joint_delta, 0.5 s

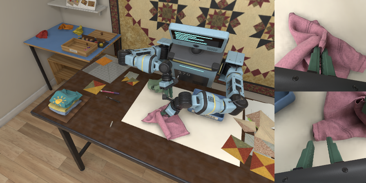R joints 132 38 -85 129 -90 77 21, 416 -63 67, 23 30 -93, 94 -32 12, 29. L joints 117 15 -74 79 -79 77 -34, 554 -51 56, -7 -54 -84, -99 11 1, 5. Torso joints 347. Base. Camera 1265 152 900, -65 -35 -68, -46 89 -1

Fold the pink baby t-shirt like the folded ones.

L511503510476509491596502
